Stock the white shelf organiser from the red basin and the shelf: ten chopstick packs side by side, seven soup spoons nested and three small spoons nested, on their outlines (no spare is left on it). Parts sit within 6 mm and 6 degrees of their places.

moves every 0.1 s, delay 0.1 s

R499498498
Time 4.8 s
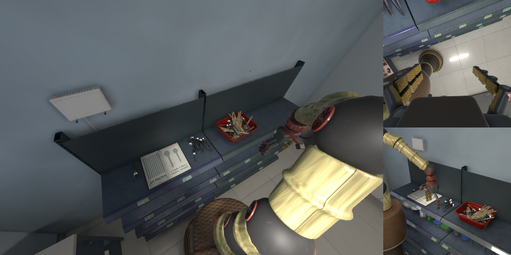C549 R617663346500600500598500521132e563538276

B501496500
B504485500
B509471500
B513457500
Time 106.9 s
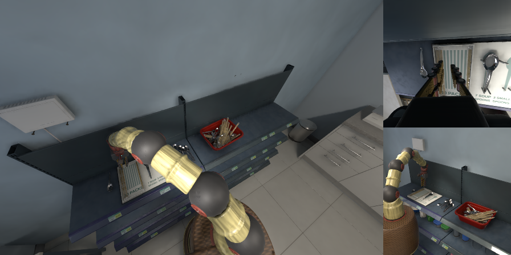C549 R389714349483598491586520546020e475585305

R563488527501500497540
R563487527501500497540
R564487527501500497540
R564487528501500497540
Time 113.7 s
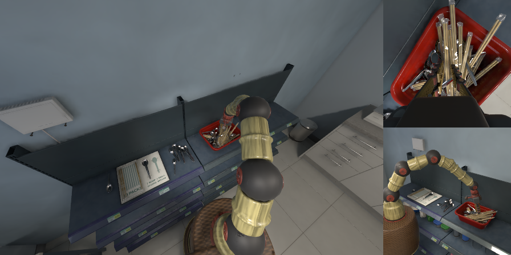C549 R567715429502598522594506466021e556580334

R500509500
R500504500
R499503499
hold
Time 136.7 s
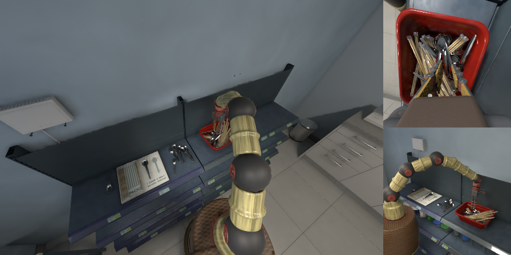C549 R552706426502600493429507570026e548583340

R508482499500516500540
R510489499500524499540
R511494499501529499540
R512498498501531499540
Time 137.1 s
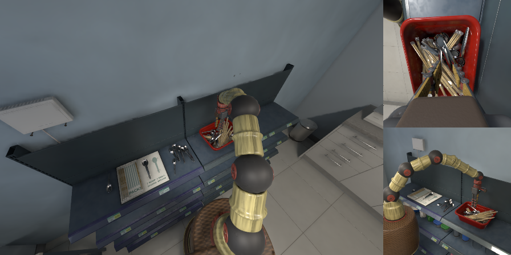C549 R556702426501600493455507589041e551581339

R513498497501532499540
R512498497501532499540
R512498498501531499540
R512499498501531499540
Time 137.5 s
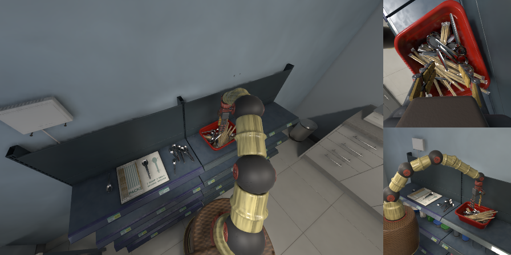C549 R562702426499600494499506600076e554580338

R513499498501531498534
R512498498501531498500
R512498498501531499500
R512498498501532499500
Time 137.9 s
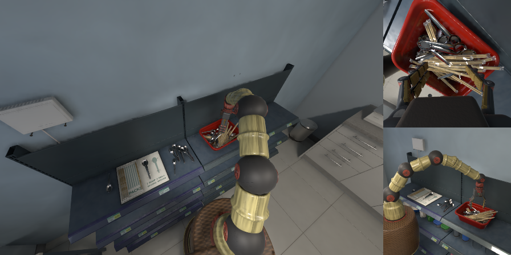C549 R567702426498600496544504590110e556580337

R513498498501531499500
R512498499501531499500
R512498498501531499500
R513498498501531499500
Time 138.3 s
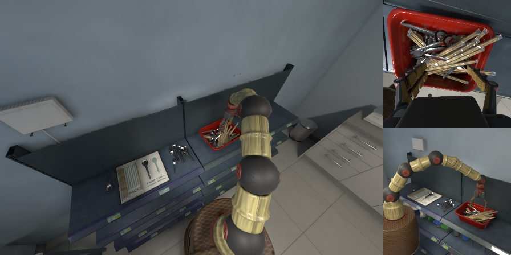C549 R572702426498600498579502561110e559580336

R513498498501531499500
R511498498501529499500
R509499498500525499500
R507498498500519499500
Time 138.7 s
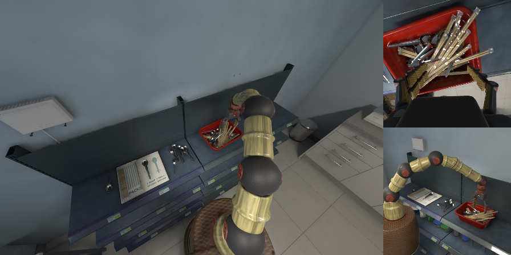C549 R577702426499600499597501523110e561579336

R505498498500513499500
R502498499501507499500
hold
hold
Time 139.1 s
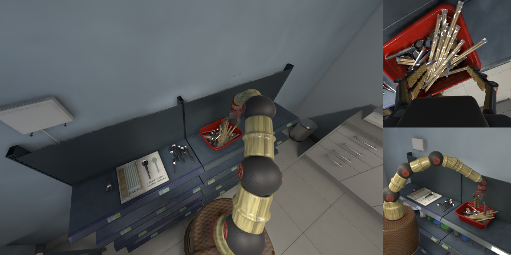C549 R579702426500600500599500510110e562579336

hold
R499498498
hold
hold
R498498498
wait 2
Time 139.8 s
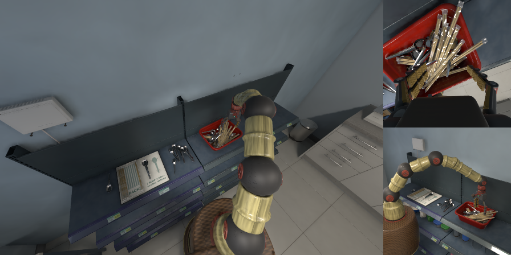C549 R579702426500600500599500511110e561579336

hold
R500490498
R500481498
R499471499
R495467498500501500500
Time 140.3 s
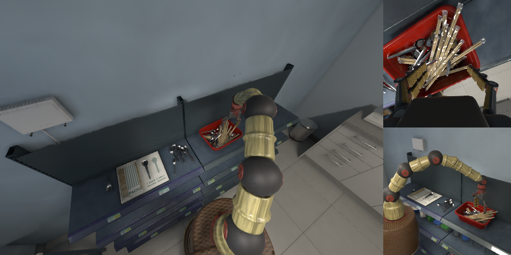C549 R579698425500600500599500511110e561576333

R483472500500504500500
R471481501499508500500
R464491502499510500500
R465497503500509500500
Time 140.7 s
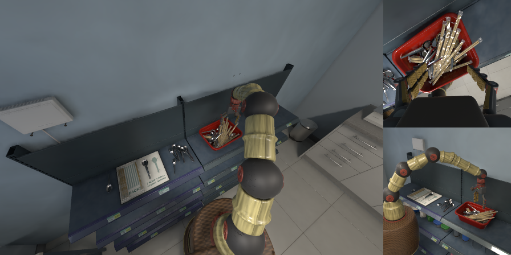C549 R571688426500600500600500503110e556572333

R473499502500507500500
R483498500500505501500
R492498499
R498498498
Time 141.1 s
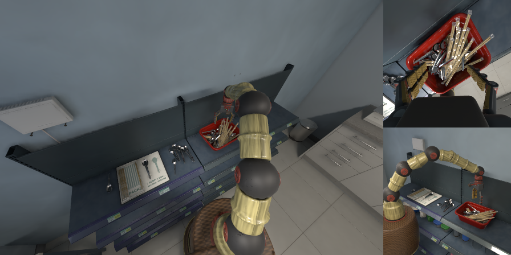C549 R562688427500600500600500493110e553572332

R500498498500500500500
hold
hold
R497502499500505502460
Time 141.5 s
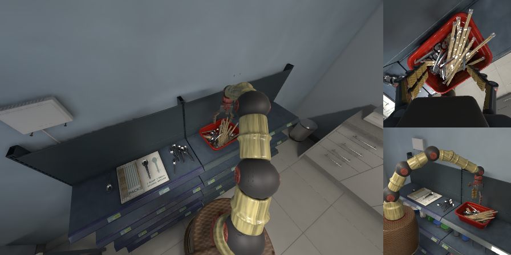C549 R561688427500600499600500493110e553572333

R494506499499511505460
R492511499498518508460
R490513500497522511500
R488515499497526513500
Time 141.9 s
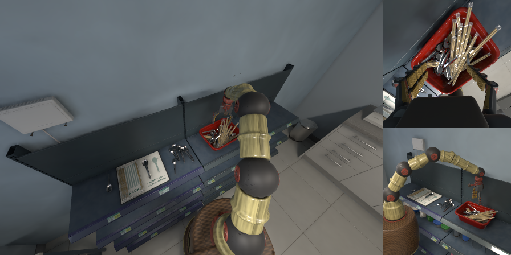C549 R559692428492600498596508474110e555576335

R487516499497527514460
R487517499497528514460
R486517499497528514460
R486517499497529514460
